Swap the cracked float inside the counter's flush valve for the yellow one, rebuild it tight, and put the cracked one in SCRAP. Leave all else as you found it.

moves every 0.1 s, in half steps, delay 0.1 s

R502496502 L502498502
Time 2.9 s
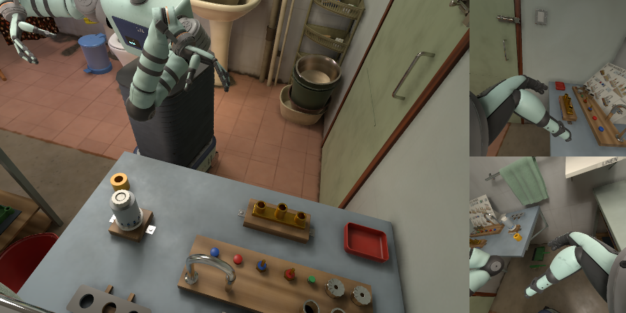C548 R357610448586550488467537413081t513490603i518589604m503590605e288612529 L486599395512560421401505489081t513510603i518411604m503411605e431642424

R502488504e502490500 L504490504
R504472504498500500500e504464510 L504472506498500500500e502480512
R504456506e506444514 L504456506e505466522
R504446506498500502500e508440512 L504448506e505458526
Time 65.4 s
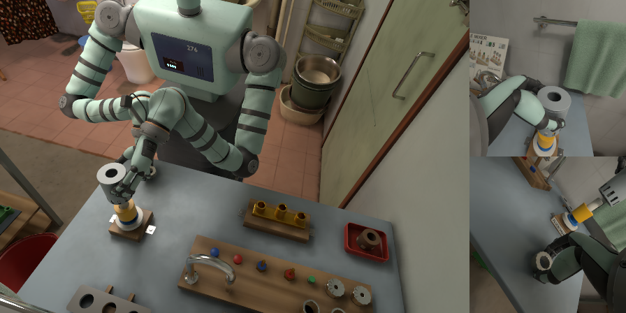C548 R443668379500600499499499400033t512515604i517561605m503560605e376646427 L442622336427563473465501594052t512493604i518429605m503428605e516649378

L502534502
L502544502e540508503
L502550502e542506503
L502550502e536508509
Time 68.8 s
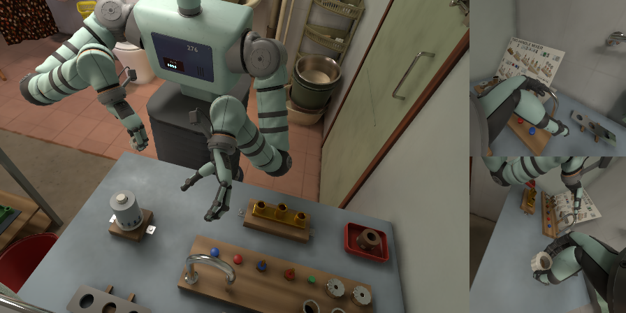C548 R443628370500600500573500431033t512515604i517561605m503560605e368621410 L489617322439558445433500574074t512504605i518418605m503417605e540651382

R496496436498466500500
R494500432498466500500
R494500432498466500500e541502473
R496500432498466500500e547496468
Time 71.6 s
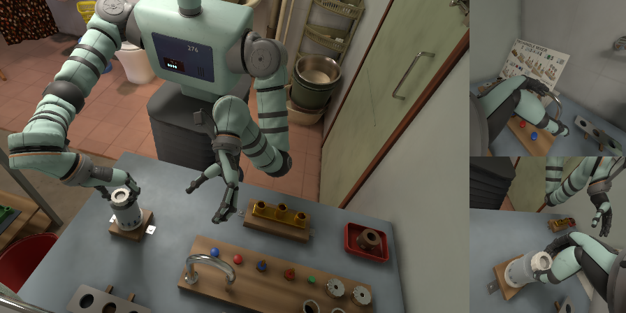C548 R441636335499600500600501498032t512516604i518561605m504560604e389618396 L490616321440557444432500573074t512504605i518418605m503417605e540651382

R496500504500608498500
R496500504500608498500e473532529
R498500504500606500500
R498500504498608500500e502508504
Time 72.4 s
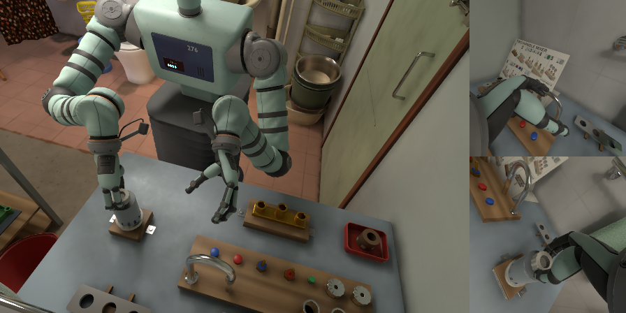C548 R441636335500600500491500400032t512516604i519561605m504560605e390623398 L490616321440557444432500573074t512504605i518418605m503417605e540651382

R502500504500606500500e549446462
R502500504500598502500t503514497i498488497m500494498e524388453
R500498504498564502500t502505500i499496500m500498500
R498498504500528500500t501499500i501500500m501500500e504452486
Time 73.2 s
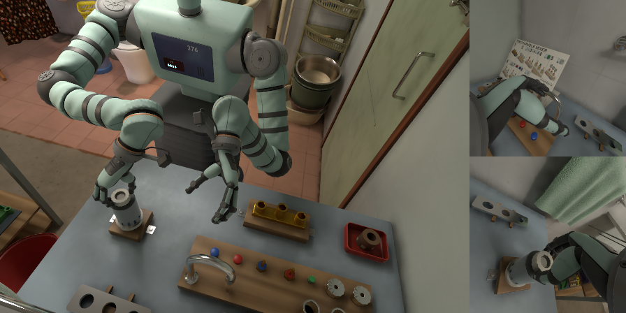C548 R441636335500600500428500431037t512514604i519564605m504563605e393605391 L490616321440557444432500573074t512504605i518418605m503417605e540651382

R498496504500398498500i499506500m500506500
R498496504500394500500t500497500i499504500
R498496502498394500500t500499500i499501500
R498496502498394500500
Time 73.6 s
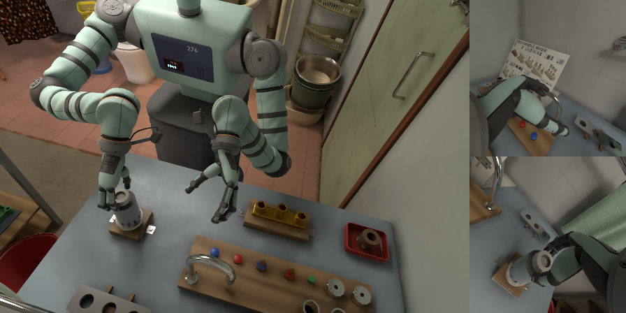C548 R441636335500600500497500400047t512510604i518569605m504569605e381615399 L490616321440557444432500573074t512504605i518418605m503417605e540651382

R498496502500394500500
R498496502500394498500
R500496502500394498500
R500496502502394500500
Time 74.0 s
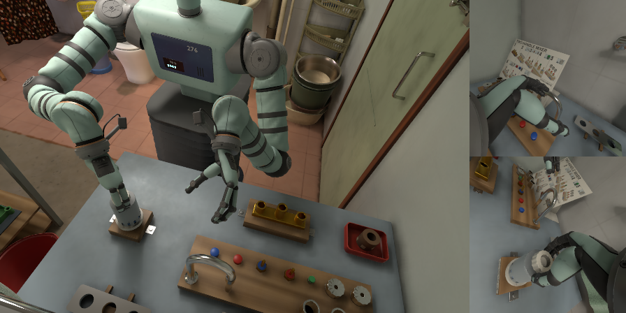C548 R441636335499600500570500429047t512509604i518569605m504569605e377616401 L490616321440557444432500573074t512504605i518418605m503417605e540651382

R500496502500396500500e547482470
R500496502500396498500t500504500i500497500m500498500
R502496502500394500500t500506500i500492500m500492500
R502496502498402500500i500495500m500490500
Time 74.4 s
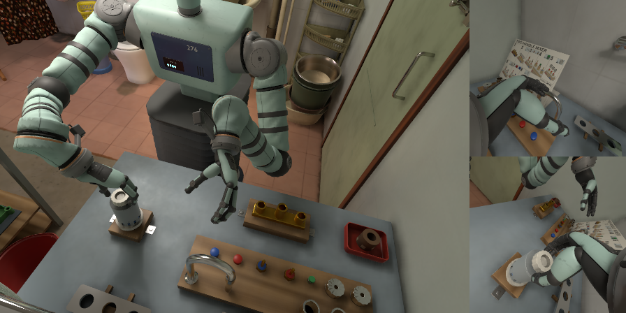C548 R441636335500600500600500502044t512511604i518567605m504568605e389609393 L490616321440557444432500573074t512504605i518418605m503417605e541651382

R500494502498438500500t500504500i500495500m500496500
R500496504500476502500t500504500i500499500m500501500
R498496506500496502500i500496500m500499500
R496496504500512500500t501511498i500492498m500496499
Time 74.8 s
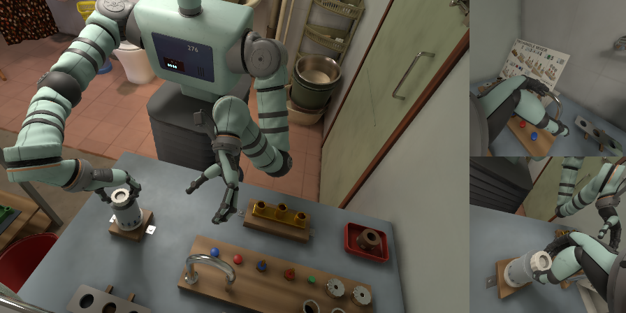C548 R441636335500600500592500540036t513514605i518564606m504563605e396604390 L491616321440557444432500573074t512504605i518418605m503417605e540651382

R498498504500550500500
R498498504500586502500t502512498i499491498m500495499
R498498504500602500500t502514497i499491498e429550540
R498498504498606498500t502516497i499489498m500495499
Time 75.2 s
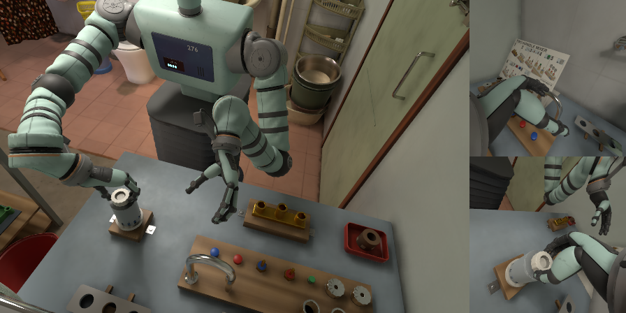C548 R441636335499600500600501496034t512516604i518562605m503562605e384612396 L490616321440557444432500573074t512504605i518418605m503417605e540651382

R498498502498608498500t503518496i499488497m500494498
R498496502500606498500t503518496i499487497e467508523
R498498504500606498500
R500498504498606500500
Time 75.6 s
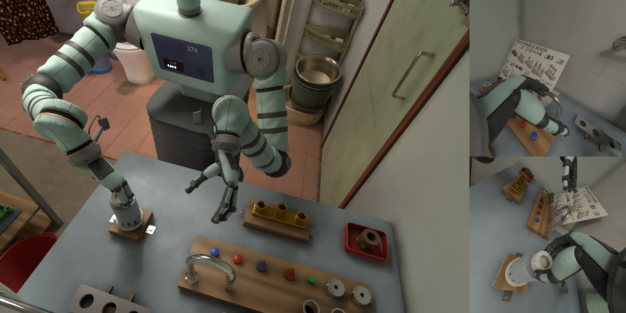C548 R441636335500600501566501425033t513517604i518563605m503562605e376614401 L490616321440557444432500573074t512504605i518418605m503417605e540651382

R500498504498606500500e521486483
R500496502500608498500
R498496502500608500500
R498498504498606502500
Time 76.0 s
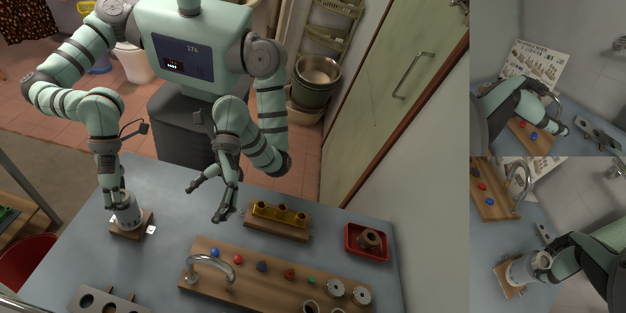C548 R441636335501600501490501400033t513517604i518563605m503562605e383609396 L490616321440557444432500573074t512504605i518418605m503417605e540651382

R500498504498606502500
R500496502500598500500t500513497i499490498m501495499e563420464
R500496502498564500500t500505500i500497500m500498500
R498496504498526500500t501500500i500501500m500501500e516460491
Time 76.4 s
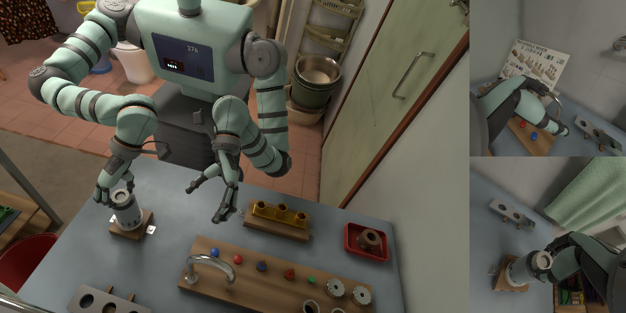C548 R441636335500600500426500433033t512516604i518562605m503561605e395596389 L490616321440557444432500573074t512504605i518418605m503417605e540651382

R498494504500504500500t501499500i500502500
R498496502500488500500t501498500i500502500m500502500e492498502
R500498502500452500500t501498500i500502500m500503500
R500498504500414498500t500495500i500504500m500505500
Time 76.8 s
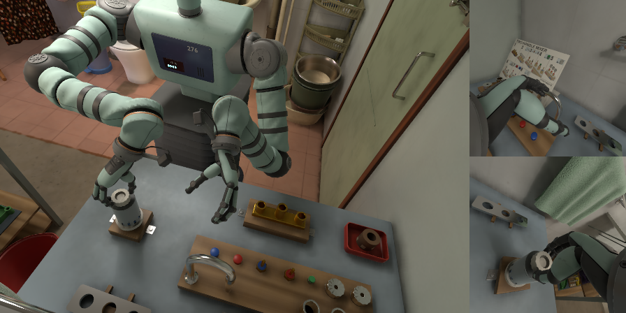C548 R441636335500600500428500430038t513514604i518565605m503563605e391596390 L490616321440557444432500573074t512504605i518418605m503417605e540651382

R498496504500398498500t500496500e433580540
R496496504498394500500m501503500
R498498502498394500500t500499500
R500498502500394500500
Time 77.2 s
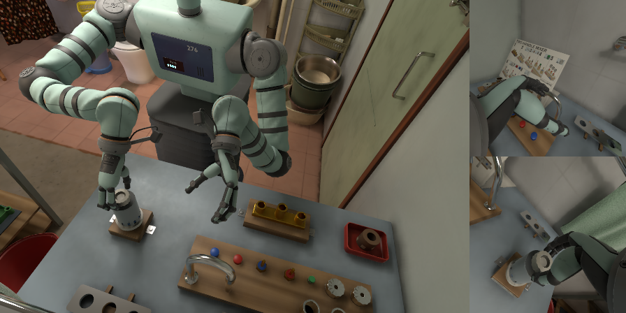C548 R441636335500600500497500400046t513510604i518568605m503568605e378609398 L490616321440557444432500573074t512504605i518418605m503417605e540651382

R500496502500394500500
R500496502500394498500
R498496500500394498500
R500496500500396498500e529508485
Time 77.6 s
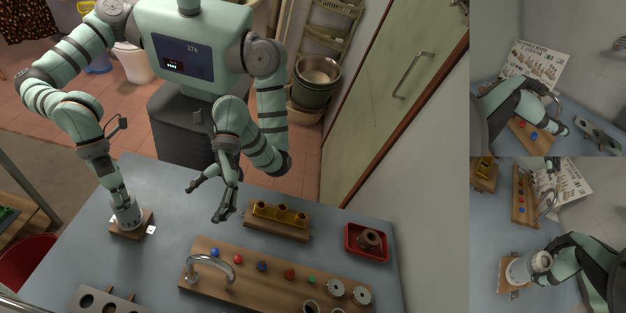C548 R441636335499600500570501429046t513510604i518569605m504568605e375611401 L490616321440557444432500573074t512504605i518418605m503417605e540651382

R500496502500396498500
R500498502500394500500t500503500i500497500m500498500
R502494502498394500500t500506500i500495500m500496500
R502494504498402498500i500495500m500495500
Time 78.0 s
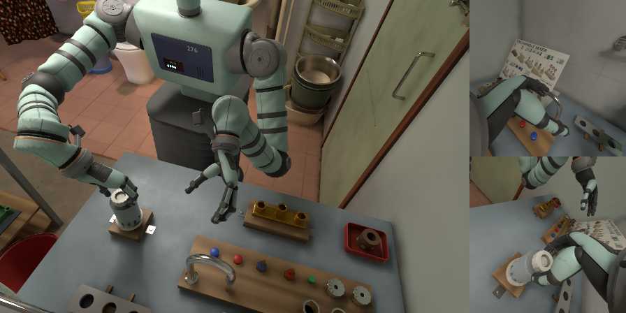C548 R441636335500600500600500502044t513511604i518567605m504567605e387607393 L490616321440557444432500573074t512504605i518418605m503417605e540651382

R500496504500438500500t499505500i500495500m500496500
R500496504500476502500t499504500i500495500m500496500
Rt499499500i499500500m500496500
Rt500504499i499498499m499500500
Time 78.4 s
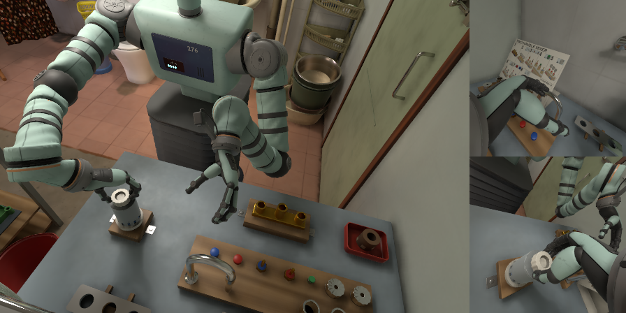C548 R441636335500600500591500540036t513514605i518563605m504562605e395603390 L490616321440557444432500573074t512504605i518418605m503417605e540651382

Rt501512498i500493499m500498500
Rt501516497i500490498m500497499
R500498502500506500500t501514498m500496499
R500498502500544500500t501514497i499490498m500495498
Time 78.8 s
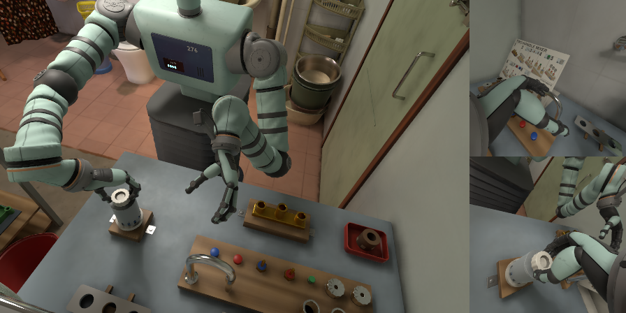C548 R441636335500600500592500539033t513516604i518562605m503562605e395603390 L490616321440557444432500573074t512504605i518418605m503417605e540651382

R498498504500586500500m500495499
R498498504500604500500t501517496i499489498
R498498502498606500500t502519496i500487498m501495499e437530540
R498498502498606498500t502520495i500486497m501493498
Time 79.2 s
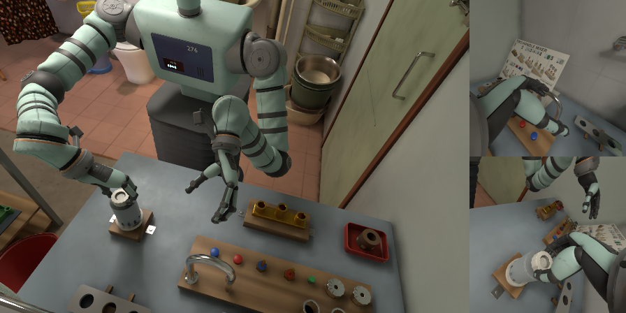C548 R441636335499600500595501467033t512517604i518562605m503562605e379611398 L490616321440557444432500573074t512504605i518418605m503417605e540651382

R500498502500606498500
R500498502500606498500e482492507
R500498504500606500500t503520495
R500498502500606500500
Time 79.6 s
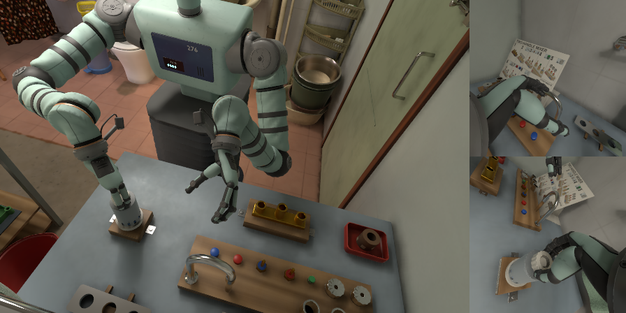C548 R441636335500600500541500409033t512517604i519562605m504562605e374609400 L490616321440557444432500573074t512504605i518418605m503417605e540651382

R500498502500608500500
R500498502500608500500
R500498502500606500500
R500498502500606502500
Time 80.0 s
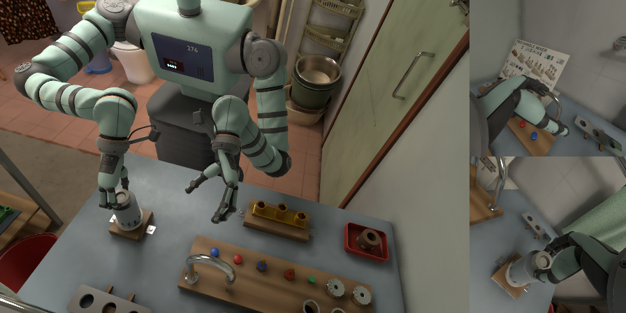C548 R441636335501600500462500408033t513517604i519562605m504561605e384601393 L490616321440557444432500573074t512504605i518418605m503417605e540651382

R500498502502600502500t502515497i499489498m500495499
R498496502500564502500t501505500i500496500m500498500
R498496502500526502500t500499500i500501500m500501500
Ri500502500m500501500
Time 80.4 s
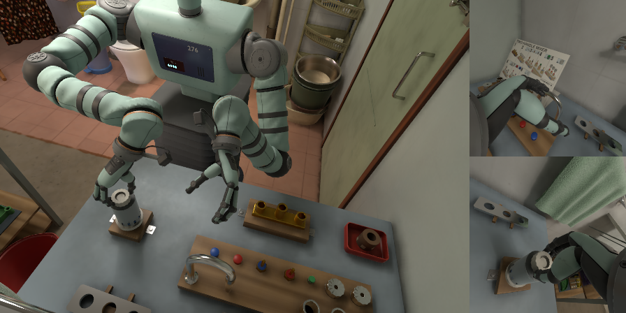C548 R441636335500600499422500437035t512515605i519562606m504562605e395592389 L491616321440557444432500573074t512504605i518418605m503417605e540651382

R498498504502490500500t501499500i500502500m500502500
R500498504502450500500t501499500i500503500m500503500
R500498504500414500500t500495500i500505500m500506500e437560528
R498496504500398500500i499505500
